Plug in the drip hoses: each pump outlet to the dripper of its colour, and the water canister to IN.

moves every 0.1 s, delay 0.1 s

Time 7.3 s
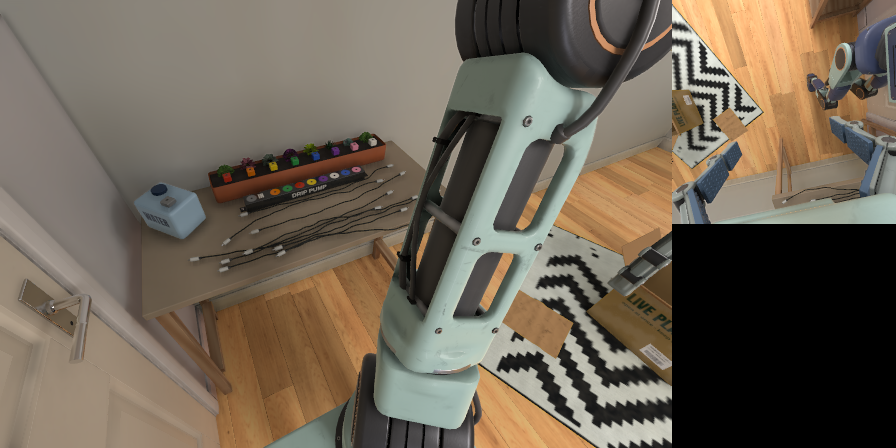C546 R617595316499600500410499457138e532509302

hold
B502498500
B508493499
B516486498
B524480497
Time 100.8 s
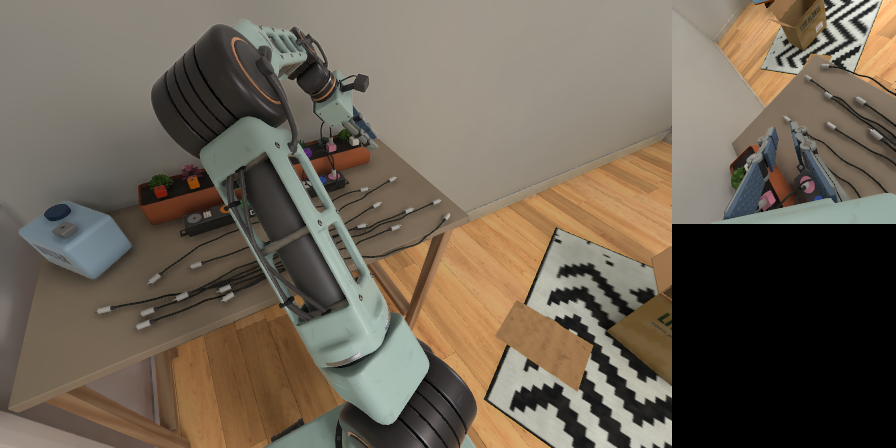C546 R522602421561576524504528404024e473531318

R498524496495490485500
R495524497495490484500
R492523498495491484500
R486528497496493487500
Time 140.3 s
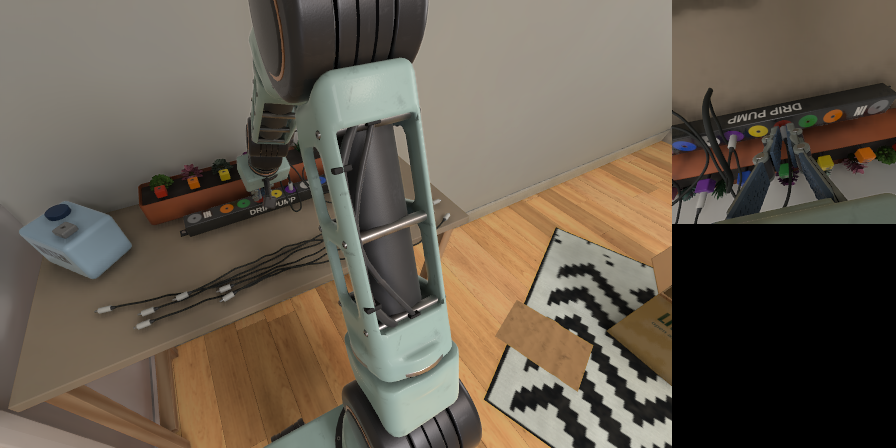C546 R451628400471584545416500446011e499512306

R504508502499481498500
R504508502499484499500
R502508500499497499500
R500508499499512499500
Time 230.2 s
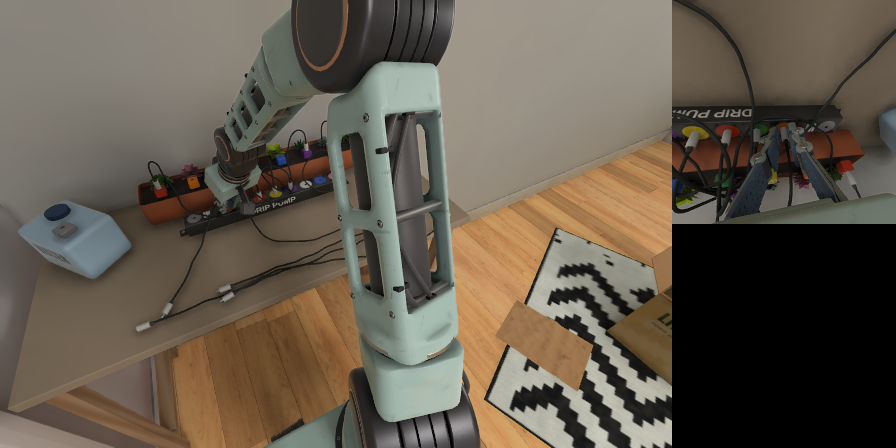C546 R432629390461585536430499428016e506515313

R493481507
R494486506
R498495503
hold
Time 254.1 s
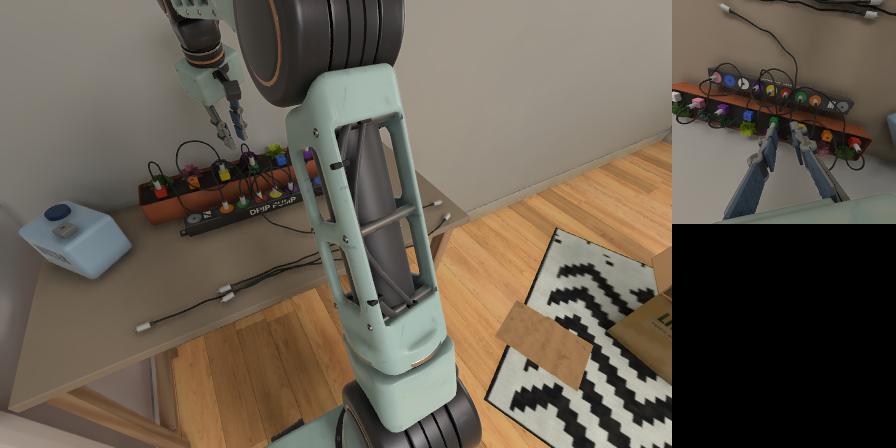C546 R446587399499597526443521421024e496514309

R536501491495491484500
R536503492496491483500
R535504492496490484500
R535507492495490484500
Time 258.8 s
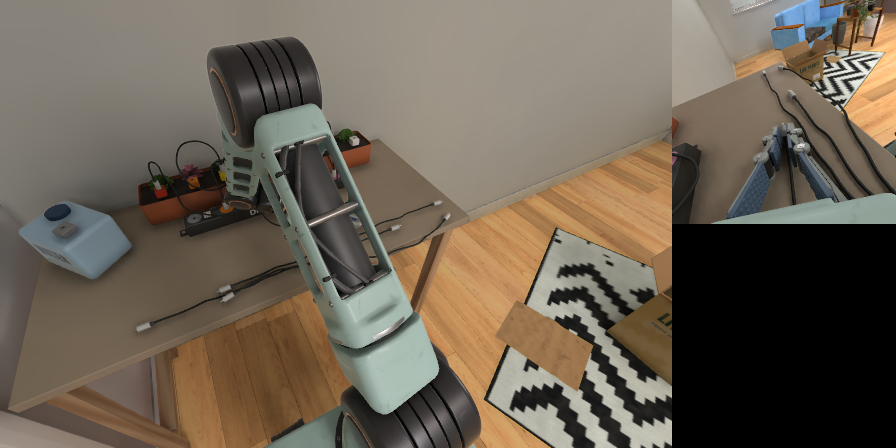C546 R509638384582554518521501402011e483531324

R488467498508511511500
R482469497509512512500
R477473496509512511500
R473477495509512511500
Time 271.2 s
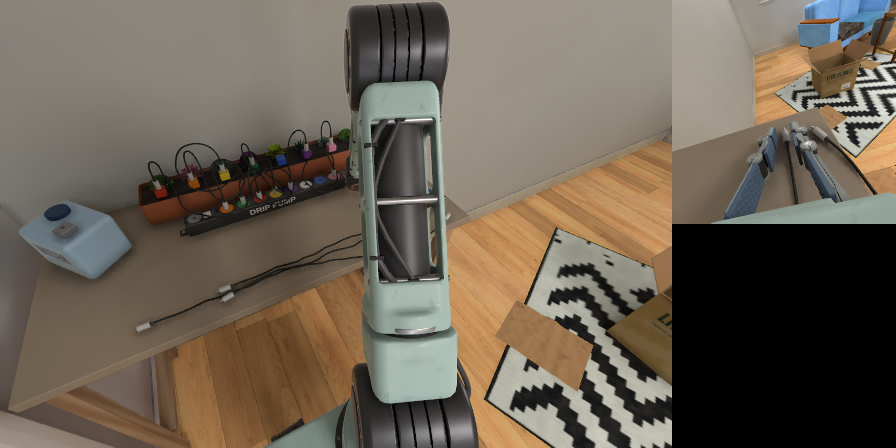C546 R568637404577555533540500408024e513526329

R499506501
hold
hold
R500500500500500500476
hold
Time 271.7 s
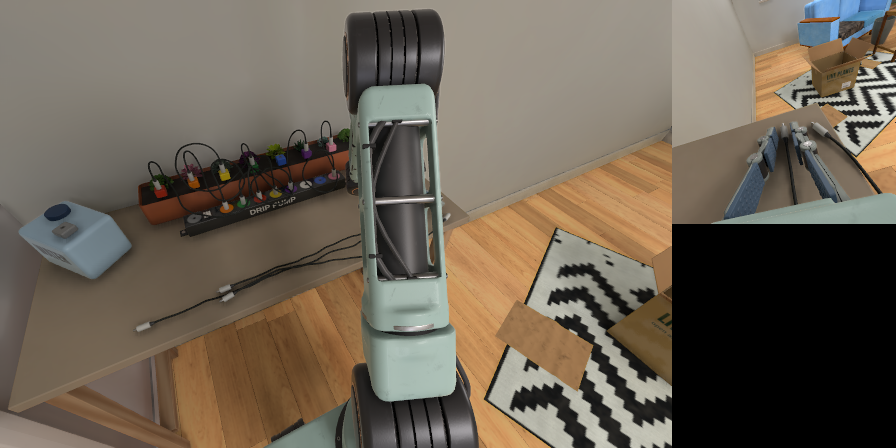C546 R568639404577555533540500408024e513527331

hold
hold
hold
hold
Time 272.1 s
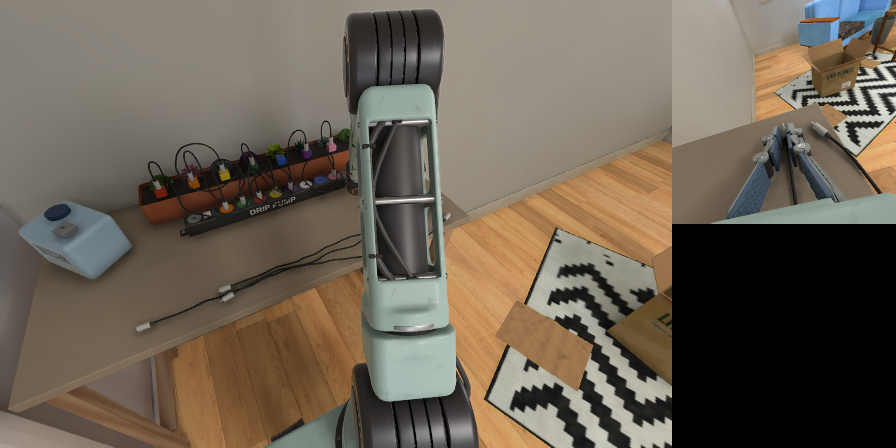C546 R568639404577554533540500408011e513527331

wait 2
R500489500502501503500
R499478500503502506500
R498471501504503511500
R497469502506505515500
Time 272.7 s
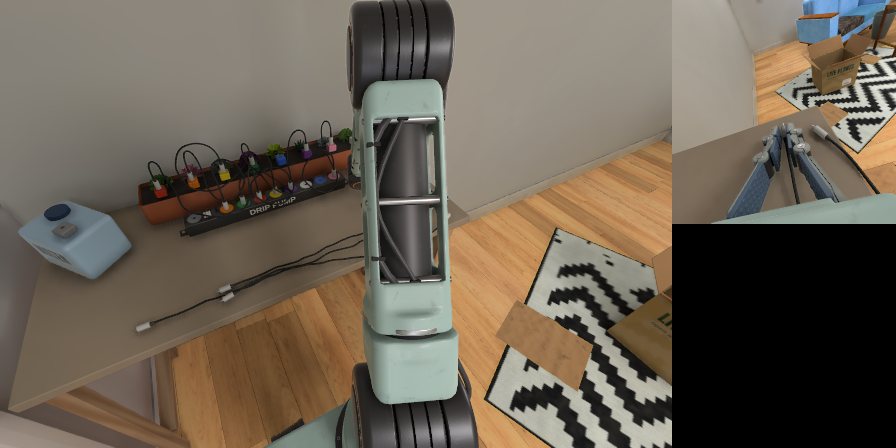C546 R567634404575557533538504408011e514524327

R495468503507506517500
R491470505506505518500
R487472507505506518500
R484476508504507517500
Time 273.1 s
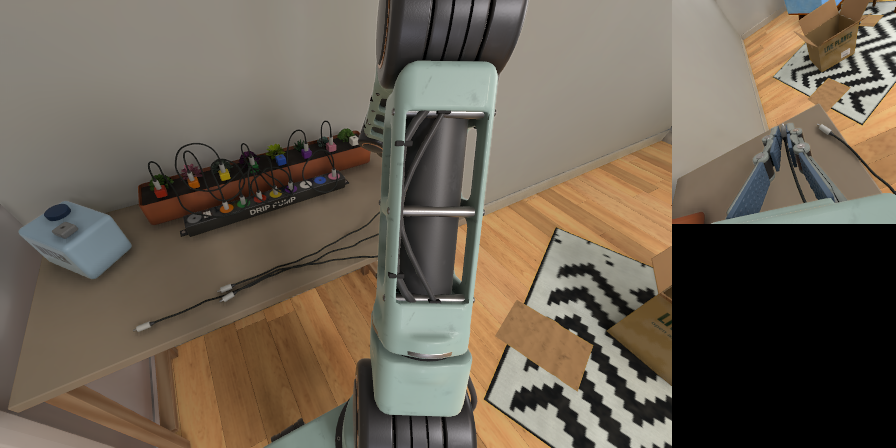C546 R565621406562571534528521406011e520514314

R482480510504507517500
R481483510504508517500
R480487511504509517500
R478491512503510516500
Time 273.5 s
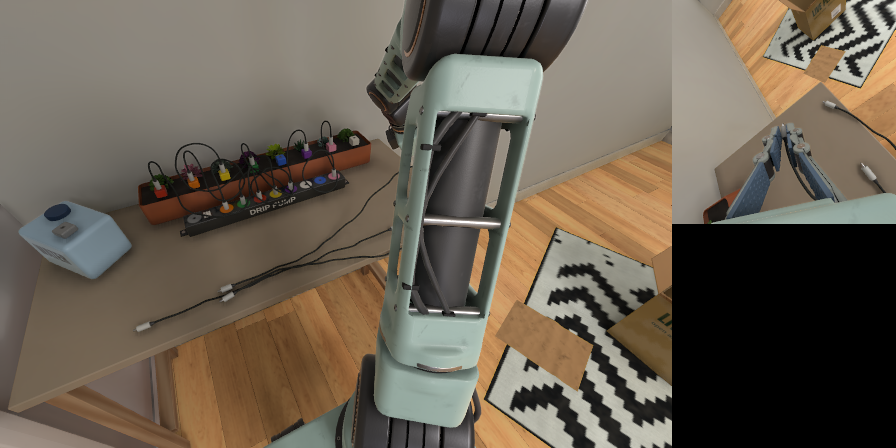C546 R557612410545583533510532406011e524512309

R479494512503510516500
R480495512503510516500
R480496512503511516500
R480497513502512515500
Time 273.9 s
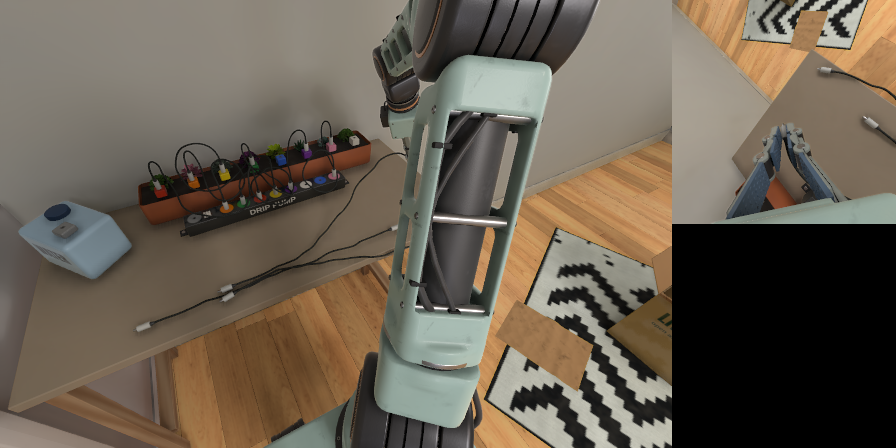C546 R547608415529590531487536408011e526513311

R481499513502512515500
R482500513503513514500
R483500513503513514500
R483500513503513514500
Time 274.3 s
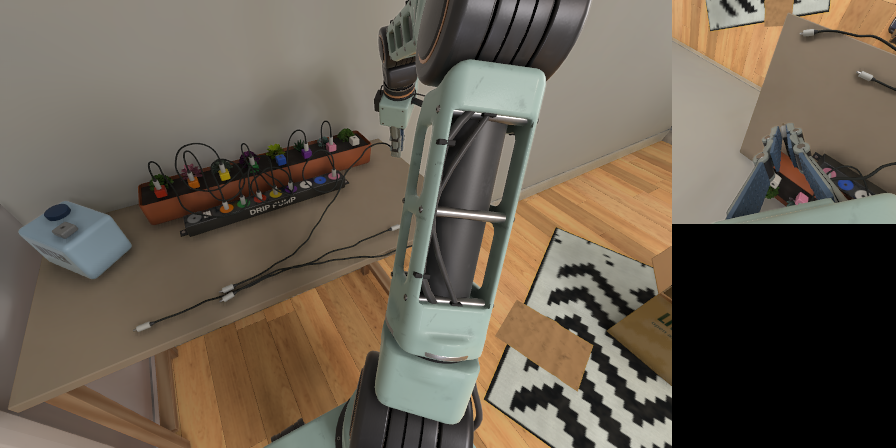C546 R539607421514594531461534414011e528515315

R485500513503514513500
R485500514504514513500
R485500514504514513500
R487500514504514513500
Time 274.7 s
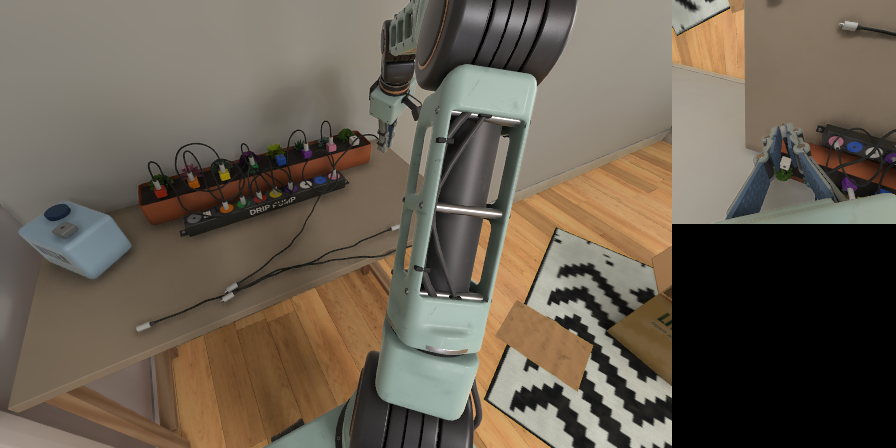C546 R532607427502594533438527426011e530518318

R487501515504514512500
R488501515504514512500
R488501515504515512500
R489501515504515512500
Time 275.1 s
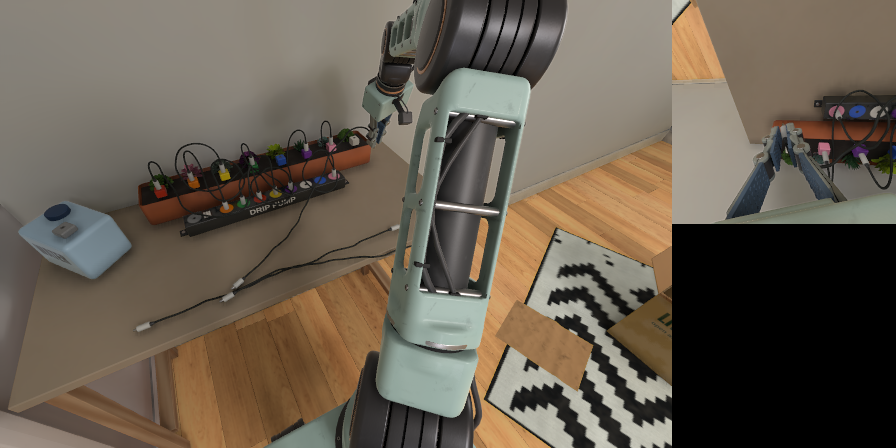C546 R526608434493592539419518444011e530520321

R490500516505514511500
R490500517505514511500
R488501520504513510500
R486502525504510508500
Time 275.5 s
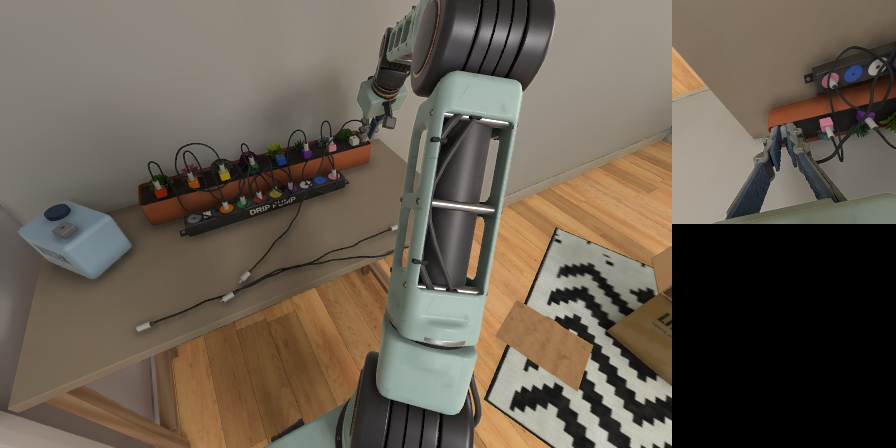C546 R521608441487587547407506464011e530521323

R485501528503506504500
R485501526
R491500516
hold
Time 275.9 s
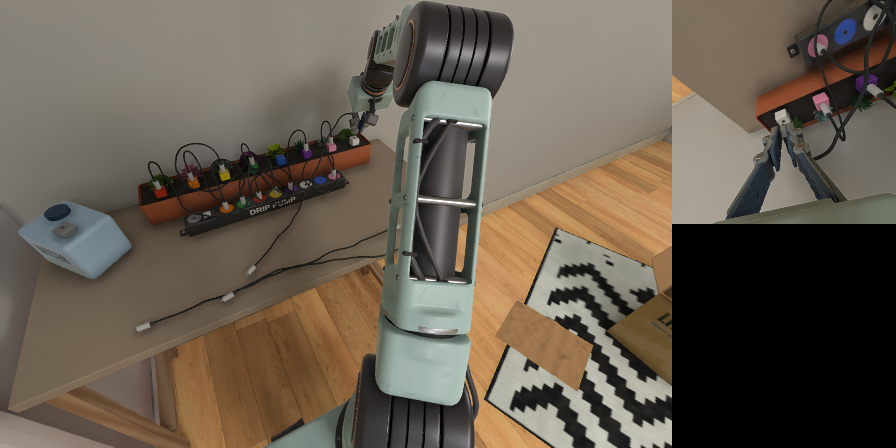C546 R515609452486585551403500474011e527527330

R500499500
R500500500
hold
hold
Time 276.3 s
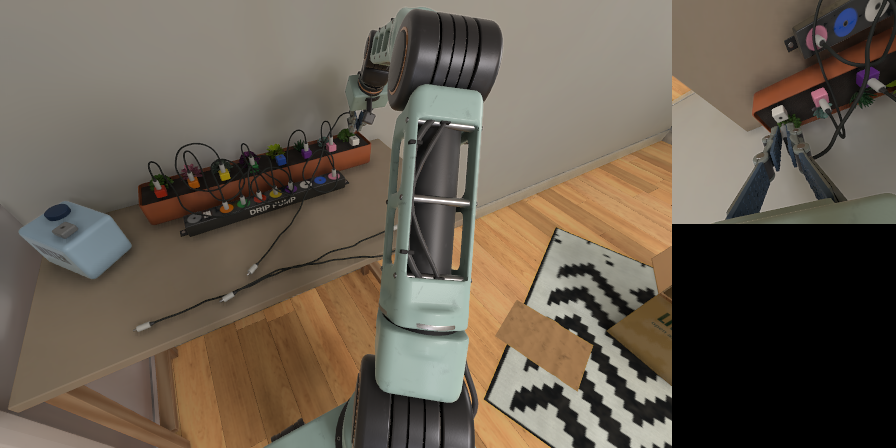C546 R514609453486585552403500474011e526528331

hold
hold
hold
hold
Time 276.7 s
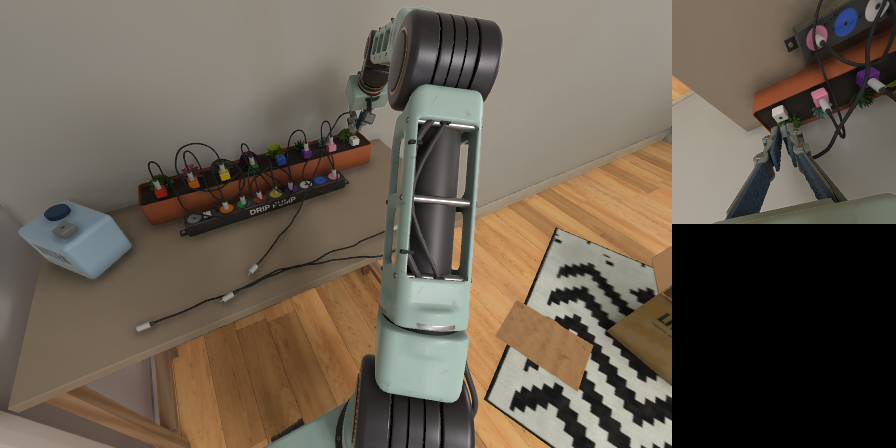C546 R514609453486585552403500474011e526528331

hold
hold
hold
hold
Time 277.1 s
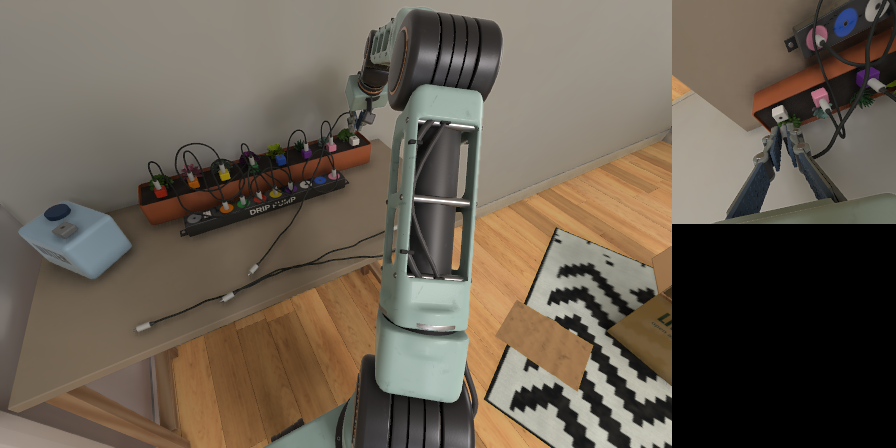C546 R514609453486585552403500474011e526528331

hold
hold
hold
hold
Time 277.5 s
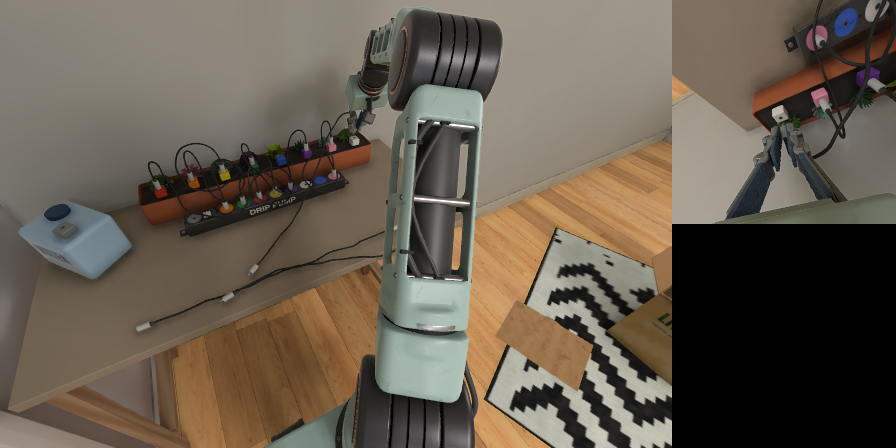C546 R514609453486585552403500474011e526528331

hold
hold
hold
hold
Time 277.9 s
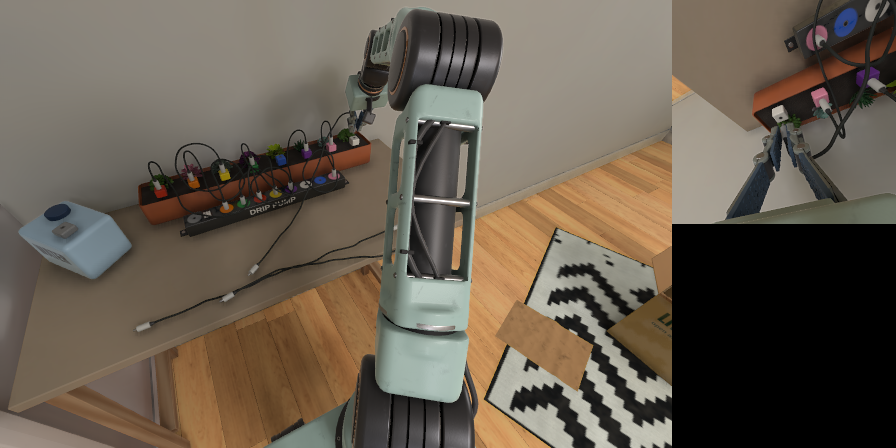C546 R514609453486585552403500474011e526528331

R501504499
R502508497e506501500
R502508498e506501500
R502505500
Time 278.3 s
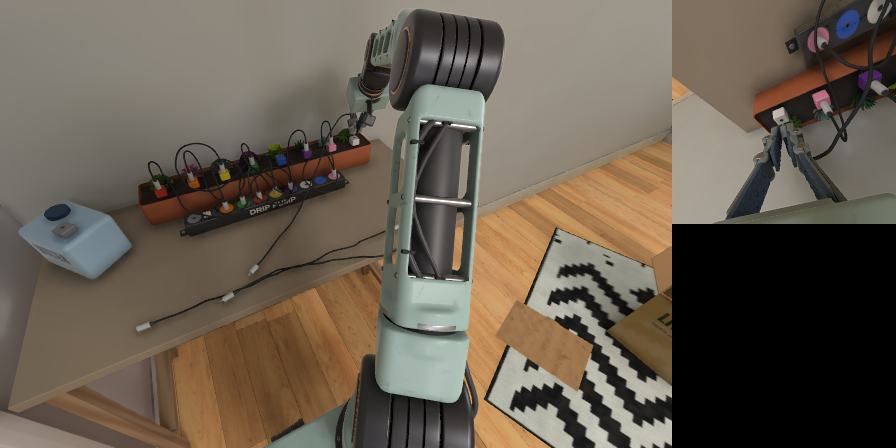C546 R515610453486585552403500474011e527528331

R500504500
R500504500
hold
hold
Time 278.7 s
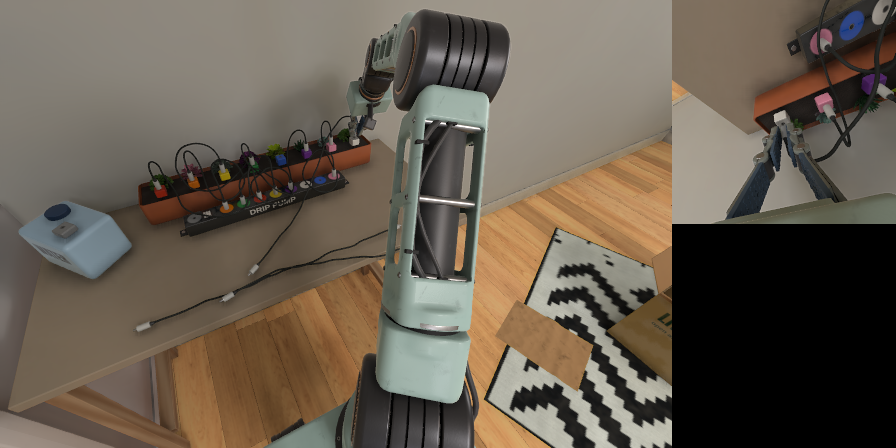C546 R515612453486584552403500474011e528528332

R500504499499496500500
R501504499499492500500
R501506500499489500500
R502508500499487499500
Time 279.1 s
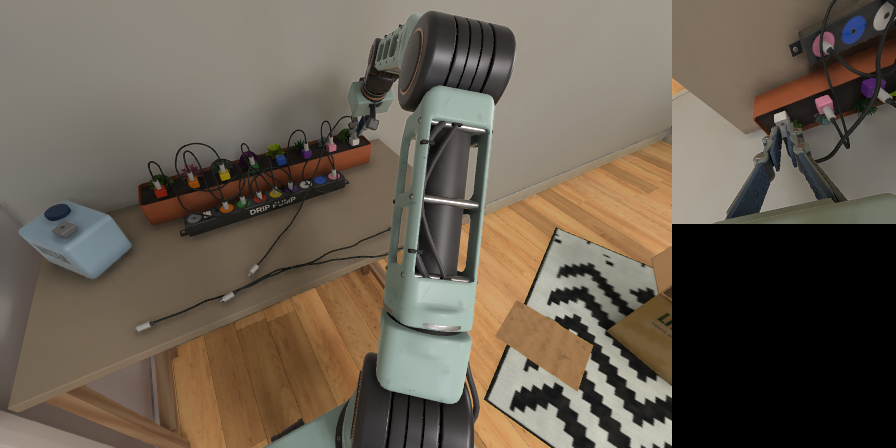C546 R515612453483584551405500468011e530529332

R502510500499485499500
R502511501498483499500
R503512501498482499500
R503512501499485499500
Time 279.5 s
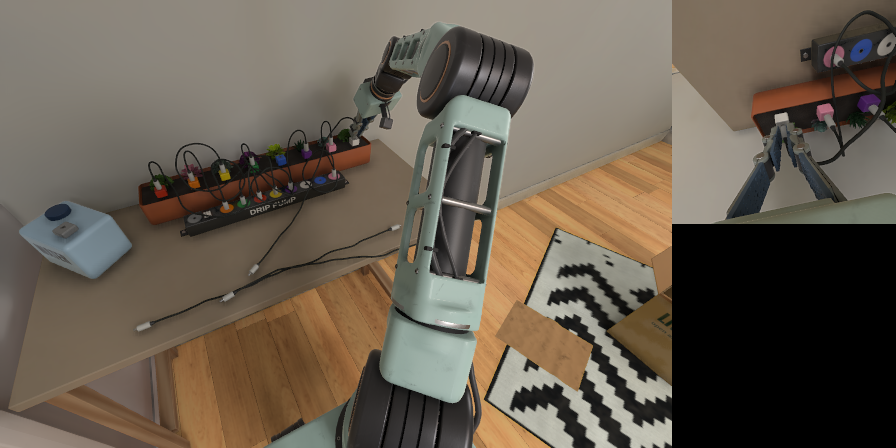C546 R516613453472584546415500448011e537534335

R502512500499497499500
R500511499498511499500
R498509498498518499500
R497509498498519500500
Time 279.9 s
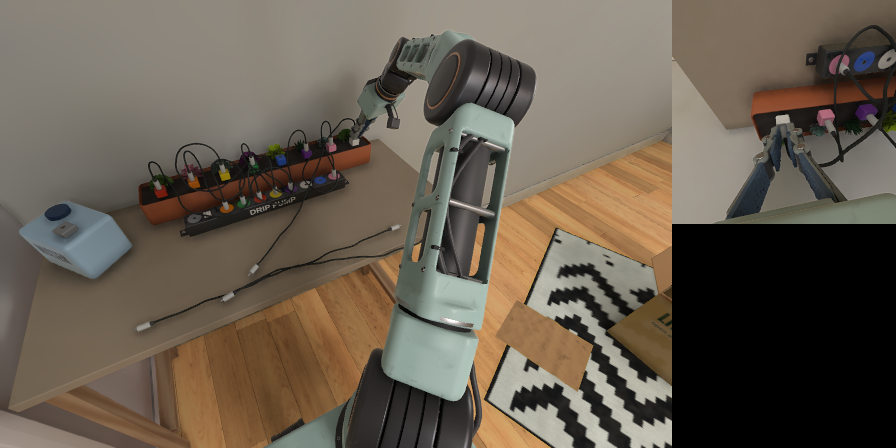C546 R516614453470584545417501444011e539536336

R497509499498518501500
R497508499498517500500
R498508499498511500500
hold
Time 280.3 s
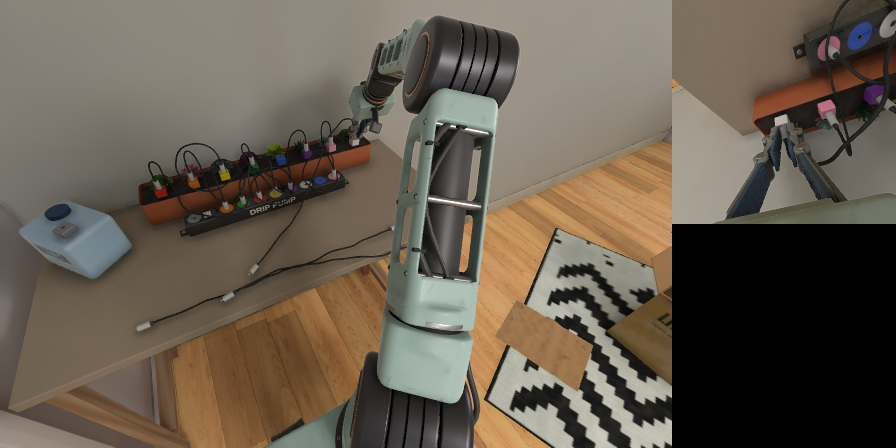C546 R515614453484584551405501469011e530530333

hold
R500503500499500500500
R500499500
R499498500
